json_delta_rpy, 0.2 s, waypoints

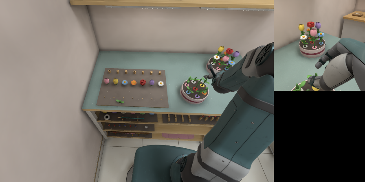R 589 -165 193, 59 31 -75, 47 -88 1, 12, tips 16 28 124, 15 66 125, 7 43 74. Camera 11 183 790, 56 8 -82, 14 -99 0

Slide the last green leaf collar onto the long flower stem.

{"arm": {"position": {"x": -11.0, "y": 46.0, "z": -1.3}, "rotation": {"roll": -0.6, "pitch": 1.0, "yaw": 4.8}, "thumb": {"thumb_x": -0.1, "thumb_y": 0.1, "thumb_z": 0.0}, "index": {"index_x": -0.6, "index_y": -0.3, "index_z": -0.1}, "middle": {"middle_x": -0.3, "middle_y": 0.7, "middle_z": -1.1}}}
